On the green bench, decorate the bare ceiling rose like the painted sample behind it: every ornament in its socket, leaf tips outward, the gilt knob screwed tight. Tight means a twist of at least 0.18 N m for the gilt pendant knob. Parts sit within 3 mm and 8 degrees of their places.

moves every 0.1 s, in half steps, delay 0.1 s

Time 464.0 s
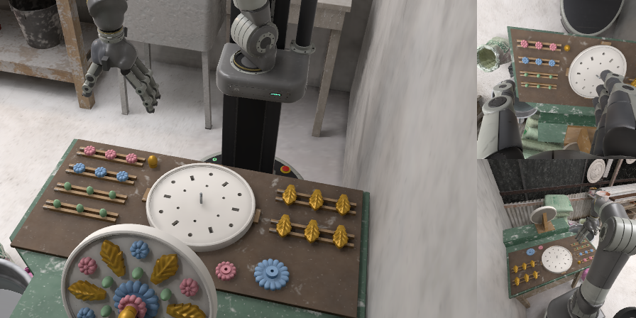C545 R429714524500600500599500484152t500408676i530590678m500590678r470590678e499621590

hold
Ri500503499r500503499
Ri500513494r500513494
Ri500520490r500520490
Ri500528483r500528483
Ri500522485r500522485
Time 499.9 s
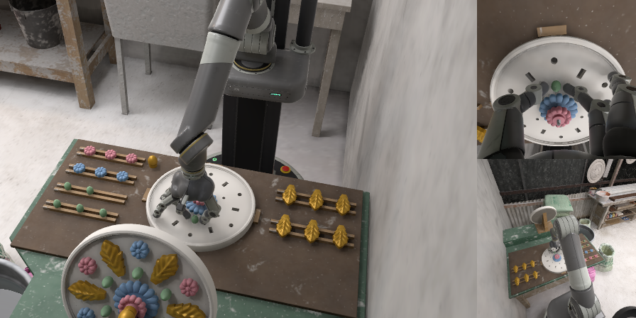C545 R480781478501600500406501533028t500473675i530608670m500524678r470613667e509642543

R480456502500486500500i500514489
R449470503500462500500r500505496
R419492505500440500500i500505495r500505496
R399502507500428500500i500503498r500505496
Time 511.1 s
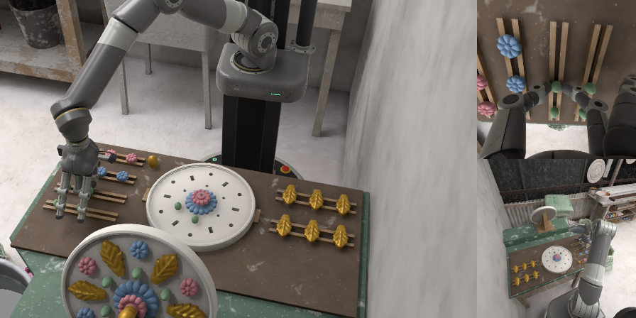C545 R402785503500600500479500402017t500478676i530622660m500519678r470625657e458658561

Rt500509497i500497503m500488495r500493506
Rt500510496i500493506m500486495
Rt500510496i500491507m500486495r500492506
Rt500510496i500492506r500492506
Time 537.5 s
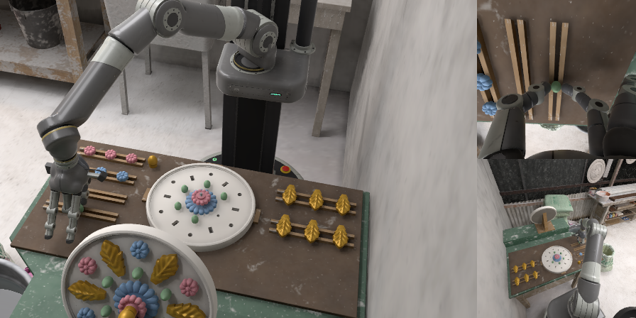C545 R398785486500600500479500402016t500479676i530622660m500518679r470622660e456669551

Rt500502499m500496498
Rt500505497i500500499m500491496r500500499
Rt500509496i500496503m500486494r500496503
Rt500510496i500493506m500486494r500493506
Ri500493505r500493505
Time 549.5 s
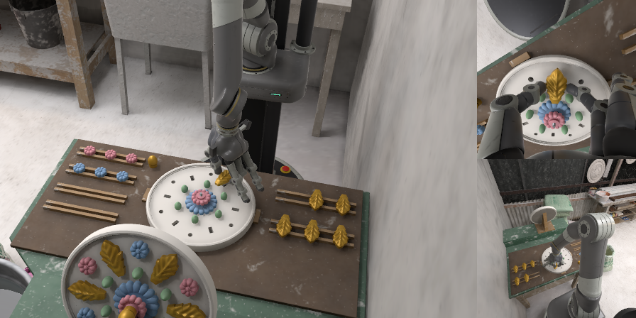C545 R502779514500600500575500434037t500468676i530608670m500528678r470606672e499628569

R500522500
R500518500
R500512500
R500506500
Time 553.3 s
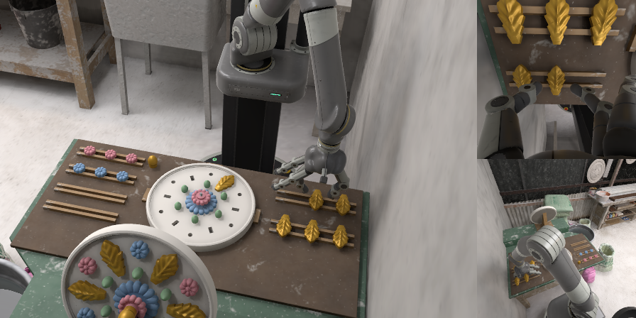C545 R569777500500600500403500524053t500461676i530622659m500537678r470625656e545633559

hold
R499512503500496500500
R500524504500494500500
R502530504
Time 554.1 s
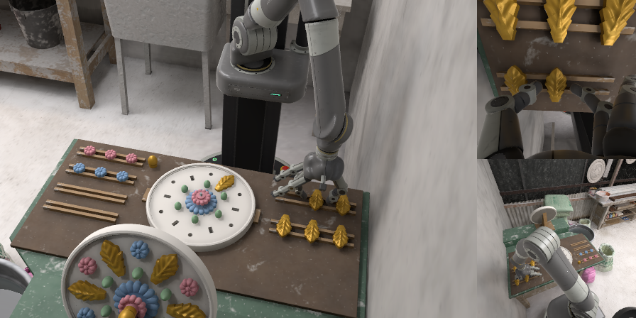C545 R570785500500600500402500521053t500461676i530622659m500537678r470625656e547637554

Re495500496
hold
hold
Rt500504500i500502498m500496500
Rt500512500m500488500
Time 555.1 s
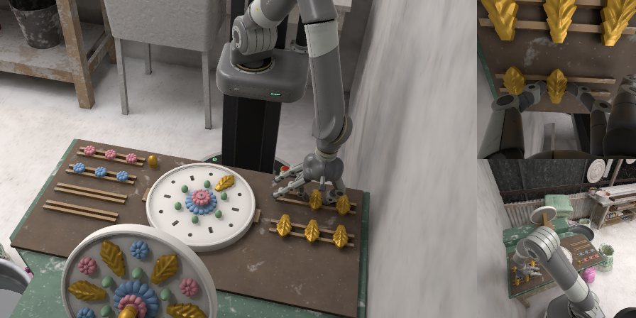C545 R569786500500600500402500521038t500468677i530621661m500530679r470625657e546637554

Rt500509497i500493505m500486495r500493506
Rt500511497i500492506m500485495r500492506
Ri500492506r500492506
R500498500i500492505m500485496r500492506
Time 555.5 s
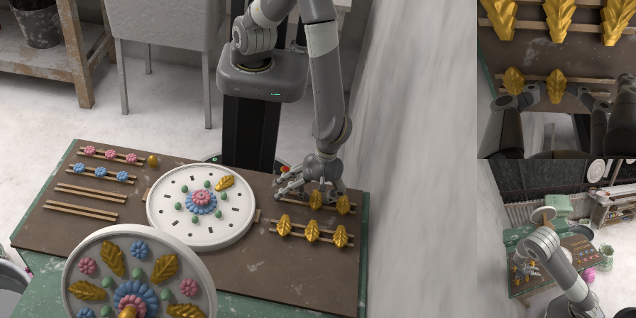C545 R569786500500600500402500521037t500468676i530613666m500528678r470616664e546637554

R500486500i500493504r500492505
R500470500500498500500i500496502r500492505
R495450498500494500500i500494503r500493504
R482440496500488500500i500493504r500493504
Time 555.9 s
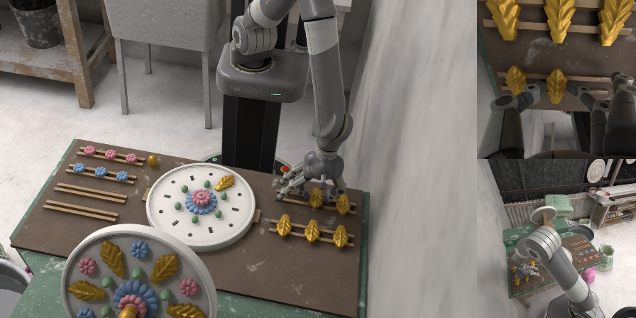C545 R569781500500600500402500520037t500468676i530605671m500528678r470606671e544633558

R454458491500466500500
R427484487501444502500i500495502r500495503
R408496482501432502500
R400498479500426500500
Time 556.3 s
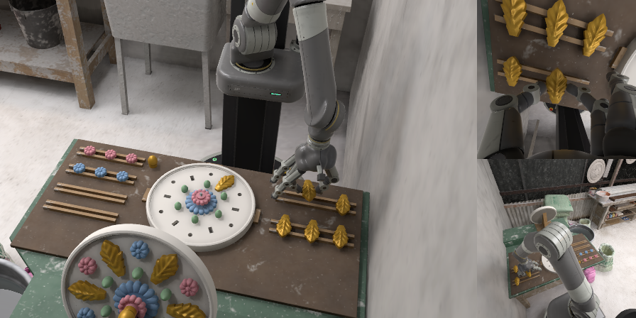C545 R557774498500600500401500488037t500468676i530598675m500528678r470600675e534630560

R396500481502424499500i500497501r500499500
R397500483502424499500
R399500482500424500500
R398500480498424501500r500498501
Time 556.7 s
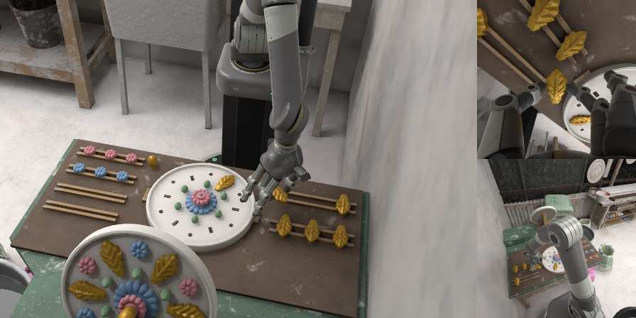C545 R531774493500600500430500429037t500468676i530595676m500528678r470598675e521630558

R398500480500424500500
R414502483501434502500
R433506489501450502500
R459514492500470500500
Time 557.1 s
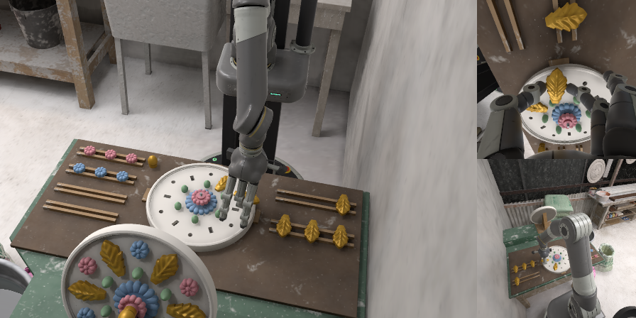C545 R513774490500600500469500405037t500468676i530594676m500528678r470596676e509632556

R484520495498488501500
R497514499
hold
R501500502500500500500
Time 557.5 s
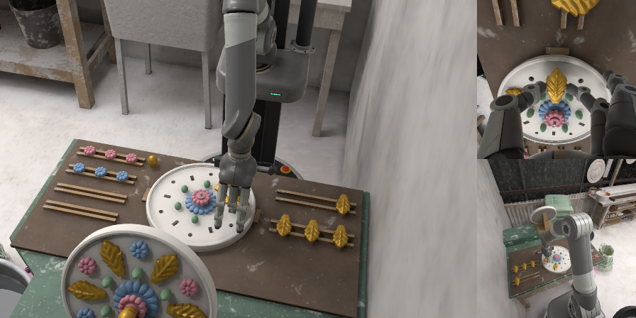C545 R510777489500600500478500402037t500468676i530594676m500528678r470596676e508634554

hold
R500500500
R498506501e489504497
R497514499500498500500e489508492
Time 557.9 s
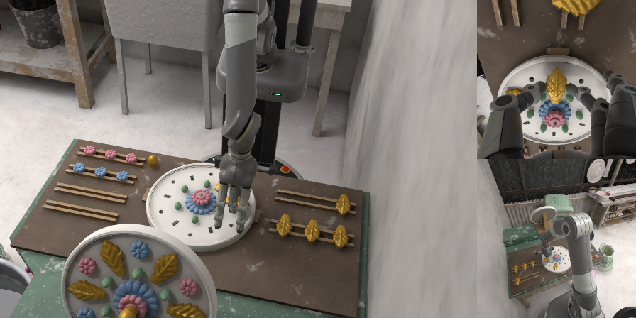C545 R510778489500600500478500402037t500468676i530594676m500528678r470596676e507634554

R497520499
R502522499
R501520502
R498514501
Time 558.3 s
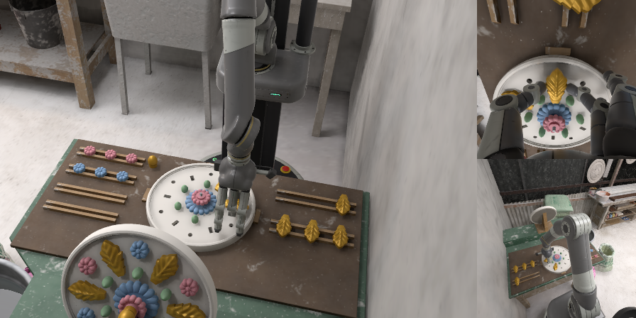C545 R509782489500600500479500402037t500468676i530594676m500528678r470596676e506636551

R500508500
hold
hold
Rt500509498m500487497r500499500
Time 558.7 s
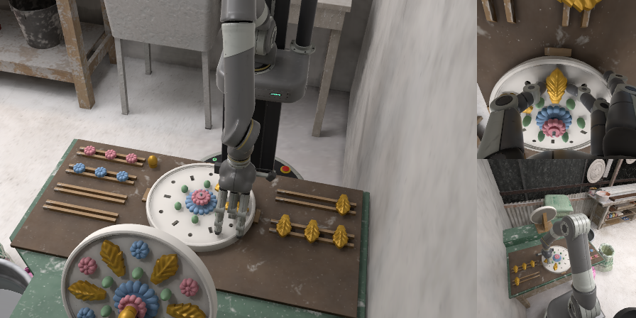C545 R510783489500600500479500402037t500468676i530595676m500528678r470596676e506637551

R498502501500502500500t500504499m500495499
Rt500499500m500501500r500501500
Rt500498500m500502500r500501500
R500502500t500496500m500503500
R500500500t500495500m500504500
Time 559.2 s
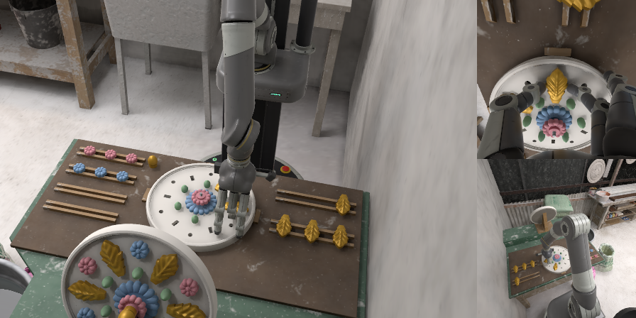C545 R509783489500600500479500402040t500467676i530595676m500531678r470596676e506637551

R500488500t500493500i500510495m500507500r500512493
R500472500i500513493r500516491
R502458499500504500500t500497500i500522487m500503500r500516490
R510452497500512500500i500520487r500515489
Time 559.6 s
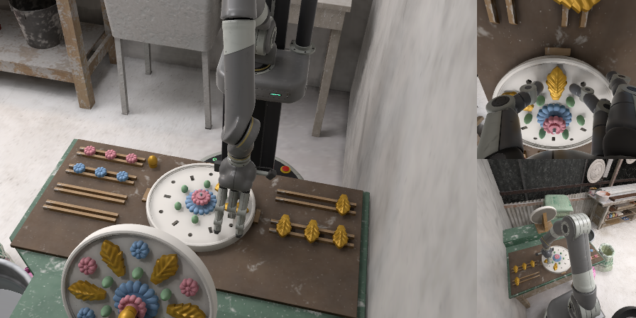C545 R510778489500600500477500403053t500461676i530608669m500537678r470610668e507634554

R527468490502532499500i500516489r500512490
R542490484502554499500r500510492
R555500475500572500500i500504497r500506495
R564500472500584500500
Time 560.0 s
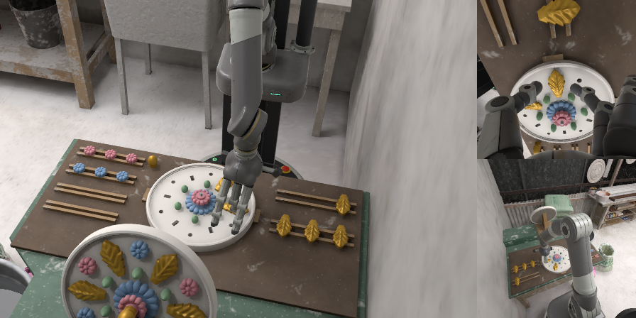C545 R516774486500600500448500414053t500461676i530623659m500537678r470622659e514633554

R570500474500588500500r500502499
R572500473500590500500
R569498472500588500500
R567500473500586500500
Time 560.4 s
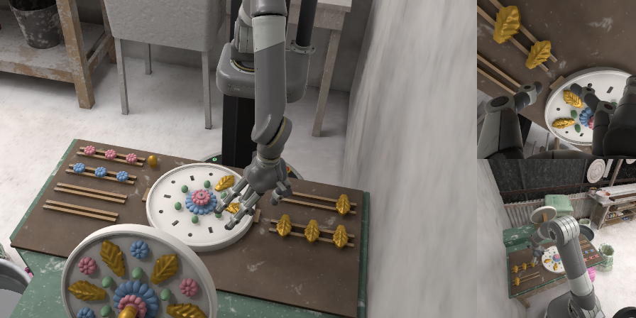C545 R532774480500600500405500468053t500461676i530624657m500537678r470625657e526636550

R556504477500572500500
R542506484498554501500
R523512492498530501500
R510518497500510500500
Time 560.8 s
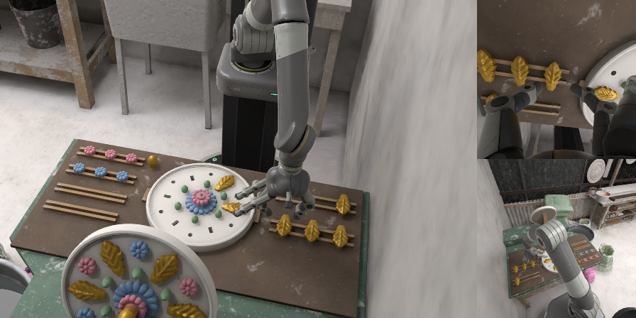C545 R543775475500600500401500517053t500461676i530624657m500537678r470625657e535639547

R502514499499502498500
R500506500
hold
hold
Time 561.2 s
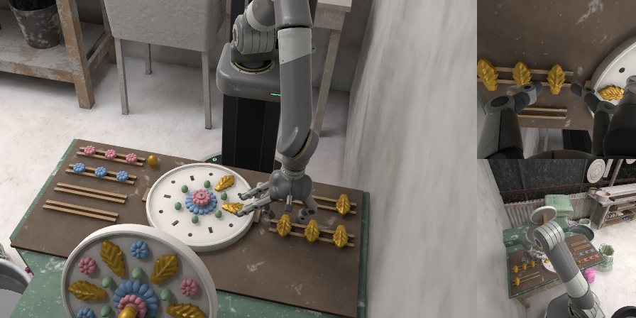C545 R544777475500600500402500519053t500461676i530624657m500537678r470625657e535640546

R499510498500502500500
R499522498
R500530500500502500500e498514483
R500532500e497514481
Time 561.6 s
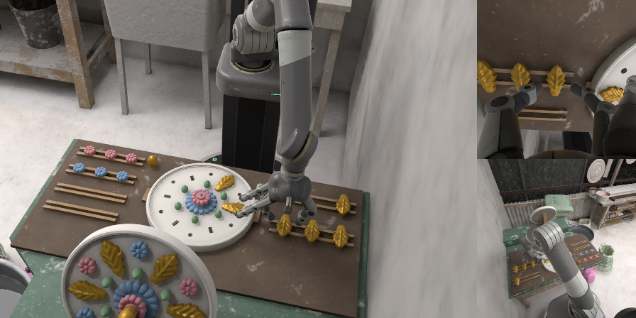C545 R544781475500600500402500521053t500461676i530624657m500537678r470625657e535642544

R498528501e500514484
R500520500e501510490
hold
hold
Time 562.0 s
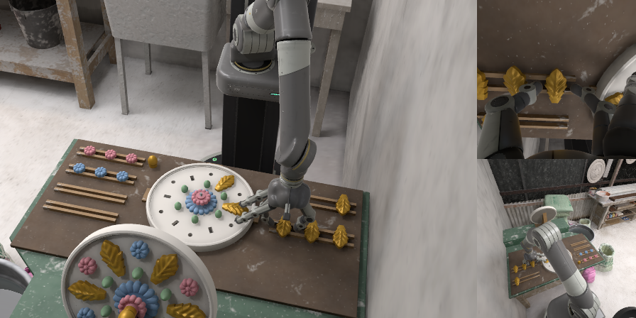C545 R544786475500600500402500521053t500461676i530624657m500537678r470625656e535644541

hold
hold
Rt500508500m500491500
Rt500512500m500488500
R497502499t500512500m500488500
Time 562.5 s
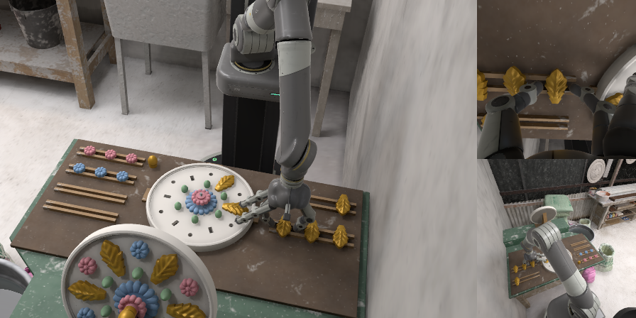C545 R544786475500600500402500521041t500466676i530624657m500531678r470625656e535644542

Rm500494500
Rt500502499i500499501m500494498r500498501
Rt500505498i500494505m500488496r500495504
Rt500508497i500493506m500484494r500493506
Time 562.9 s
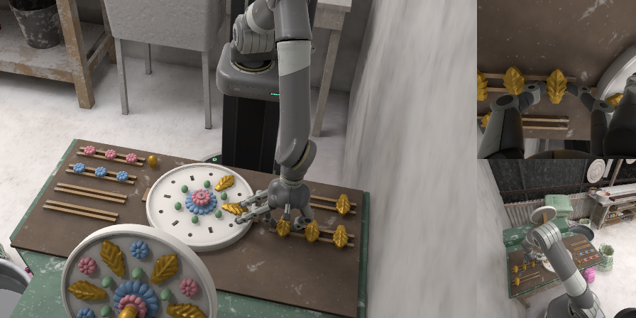C545 R543786475500600500402500521038t500467676i530623659m500529678r470624657e535644541

Rt500509497i500492506m500485495r500493506
Rt500511497i500492506m500484496r500493506
Ri500492506m500485496r500492506
R502492499i500492505
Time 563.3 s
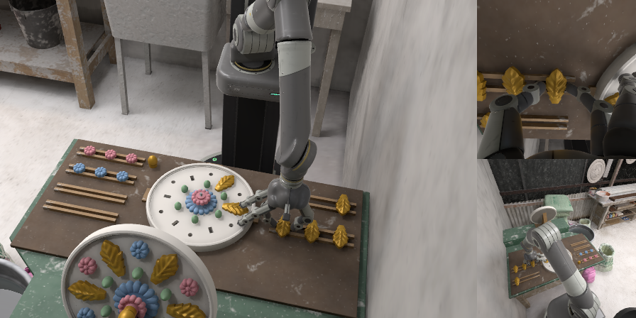C545 R543786475499600500402499521037t500468676i530614665m500528678r470622659e536644541

R502478499i500492505r500492506
R496460500i500492505r500492506
R486442499500496500500i500492505r500492505
R461446496500488500500i500492505r500492505
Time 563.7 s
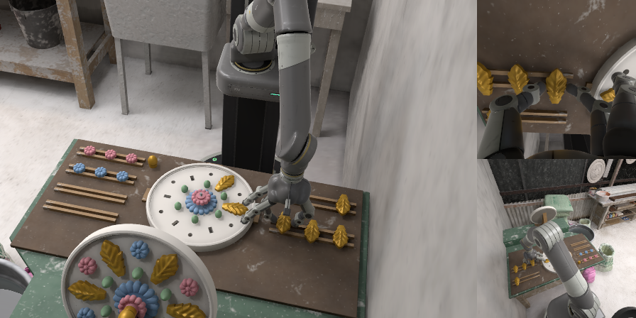C545 R542777475500600500402500520037t500468676i530604672m500528678r470612667e534640546

R430472492502480499500i500493503r500492505
R399494489502472499500r500492505
R377500487500464500500i500497501r500492504
R370500486500462500500i500497501r500492504
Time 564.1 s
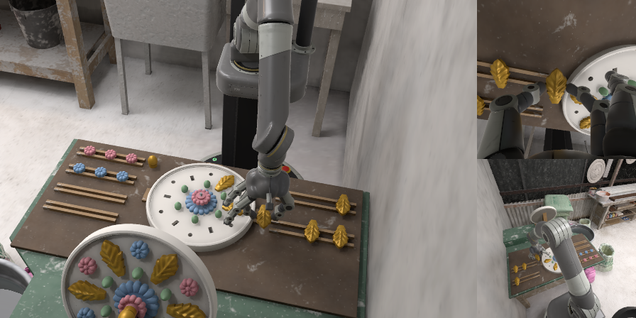C545 R517774472500600500400500494037t500468676i530597675m500528678r470601673e523638546

R370500486500462500500r500493504
R384502488500466500500
R411504491500474500500
R443510495500484500500
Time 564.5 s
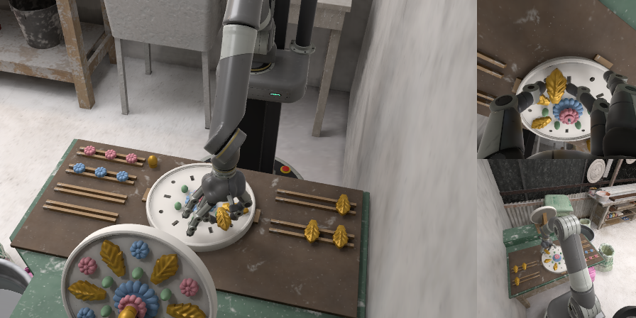C545 R494774470501600500404501471037t500468676i530595676m500528678r470596676e509641544

R474520498501492502500
R493518499
R500508500498500501500
hold
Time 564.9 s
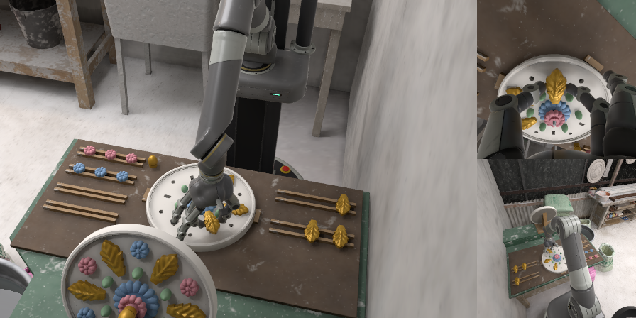C545 R492777470500600500405500469037t500468676i530595676m500528678r470595676e507643543

hold
hold
R499506498
R497516499
R497522499e488512491
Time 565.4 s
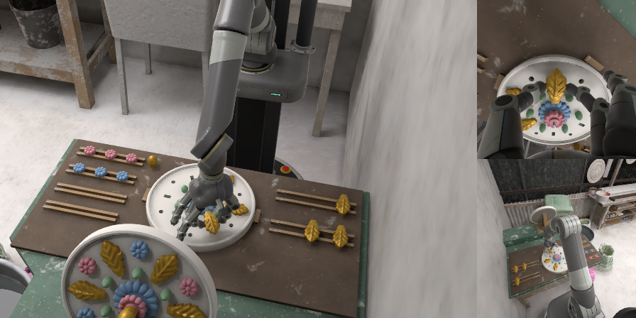C545 R492779470500600500405500469037t500468676i530595676m500528678r470595676e507644542

R500522500
R500518500
R500514500
hold
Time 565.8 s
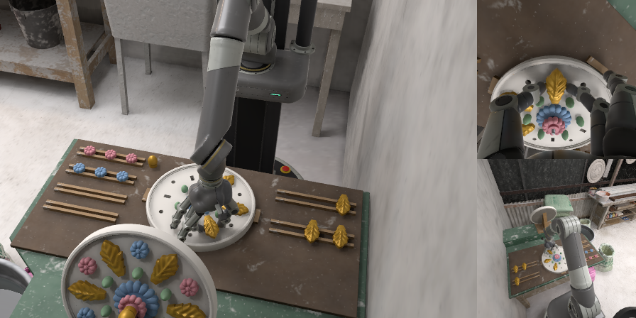C545 R492783470500600500405500469037t500468676i530595676m500528678r470595676e506646540

R500500500
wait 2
R500502500t500506499m500492498
R500502500500502500500t500501500m500499500
Rt500498500m500502500
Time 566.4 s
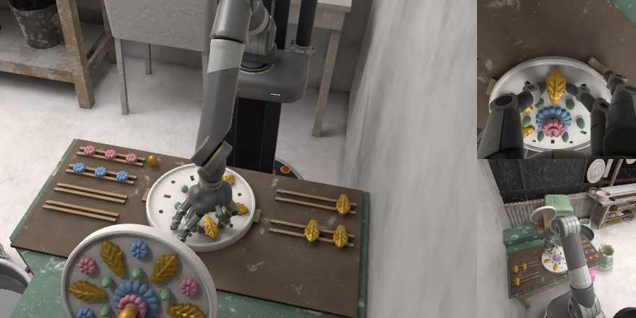C545 R492783470500600500405500469037t500467676i530595676m500528678r470595676e506646540

Rt500497500m500503500
Rt500496500m500504500
R500500500t500493500i500506497m500508500r500508496
R500488500t500492500i500520489m500509500r500517491
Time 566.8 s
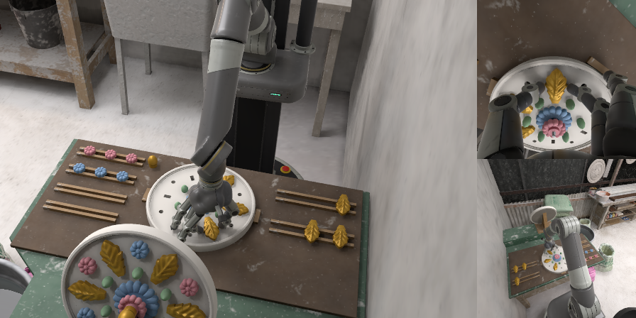C545 R492783470500600500405500470043t500465676i530595676m500531678r470595676e506646540

R500472500t500495500i500519489m500508500r500522486
R505458502t500499500i500520487m500502500r500519487
R514454501500504500500t500501500i500513491m500499500r500512491
R541468500500510500500i500509493m500498500r500508494
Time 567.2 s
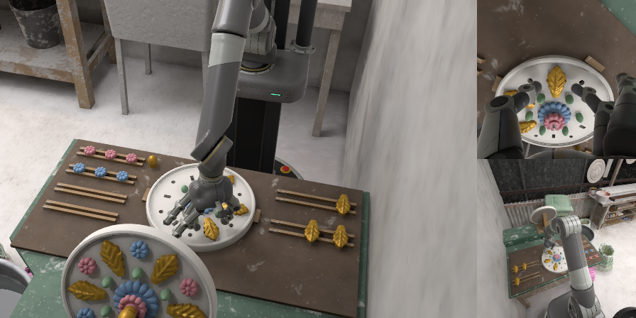C545 R493775470500600499404500471055t500460676i530620661m500539678r470621661e508642544

R569488501502514499500i500505496
R597500502502520499500r500502498
R615500502500524500500r500503497
R622498502500526500500
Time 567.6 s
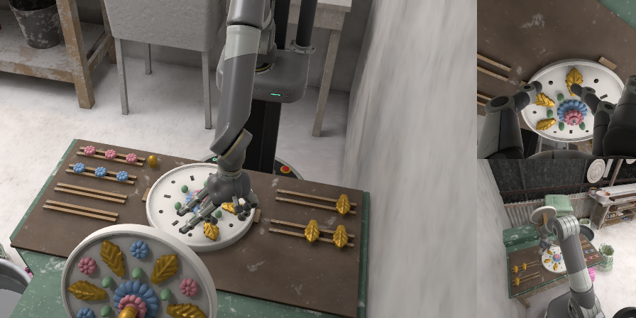C545 R510774470500600500401500484054t500460676i530625657m500538678r470622659e518640545

R624500503500526500500
R624502503500526500500
R623500504500526500500
R618498504500524500500
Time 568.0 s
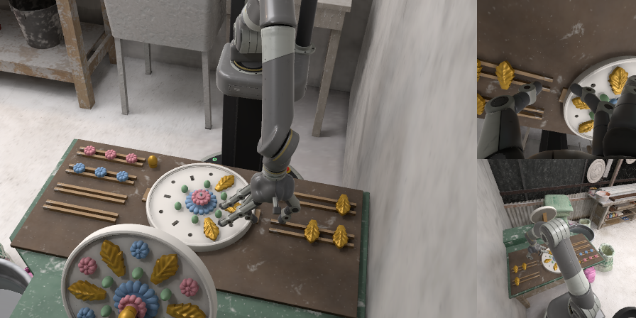C545 R538774470500600500400500505054t500460676i530625657m500538678r470622659e533640545

R612500501500522500500
R587504501500518500500e537512496
R563508502501512497500e522510495
R532514501499506498500e515510494
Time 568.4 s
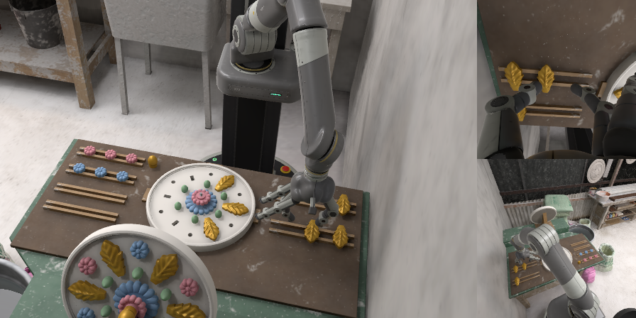C545 R561774471500600500402500521054t500460676i530625657m500537678r470622659e543643545

R512518501e507508492
R502512499e502506495
hold
hold
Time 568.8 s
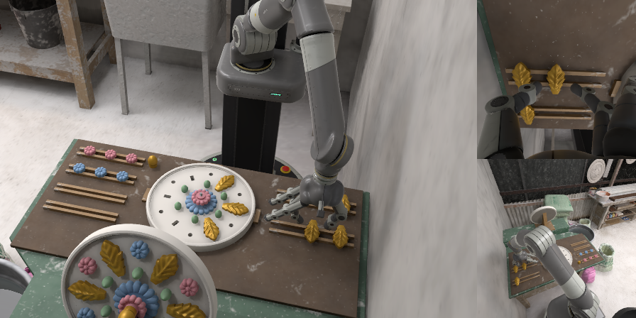C545 R563777471500600500402500522054t500460676i530625657m500537678r470622659e544644544

hold
R501512502
R501524502500498500500
R501530502
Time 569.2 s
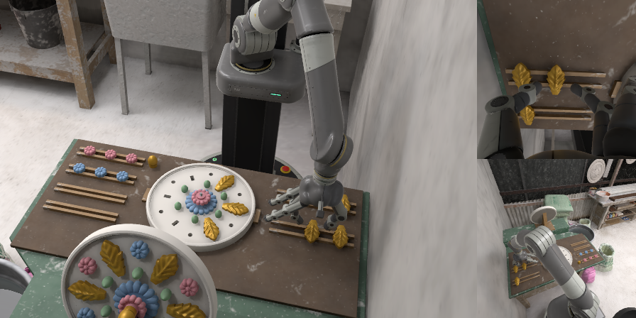C545 R563780471500600500402500521054t500460676i530625657m500537678r470622659e544645543

R500532500
R500528500
R500520500
hold
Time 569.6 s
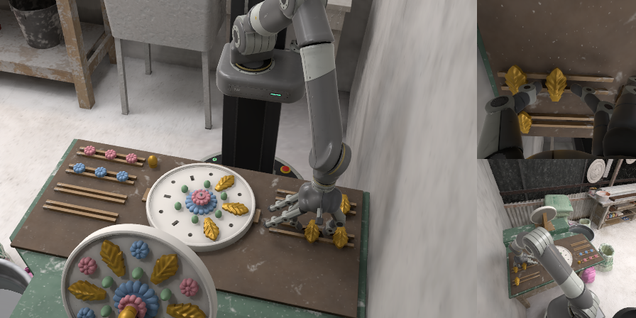C545 R563785471500600500402500521054t500460676i530625657m500537678r470622659e545648540

hold
hold
hold
Rt500504500m500496500r500503498
Rt500512500m500488500
